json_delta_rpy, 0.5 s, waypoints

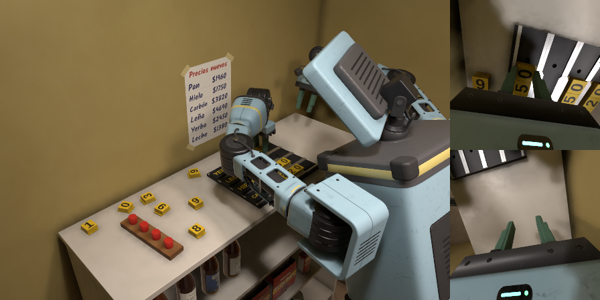R 614 -253 114, -5 34 -94, 99 13 0, 44. L 581 -2 34, 2 -12 -99, -99 -13 0, 33. Base. Camera -335 820 766, 70 -50 -52, -59 -81 -1

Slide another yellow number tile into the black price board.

{"right": {"position": {"x": 0.1, "y": -0.2, "z": 0.0}}, "left": {"position": {"x": -1.3, "y": 8.4, "z": -1.0}, "rotation": {"roll": 0.3, "pitch": 0.4, "yaw": 0.0}, "grip": 0.40}, "base": {"forward": 0.0, "left": 0.1, "turn_left": 0.0}}
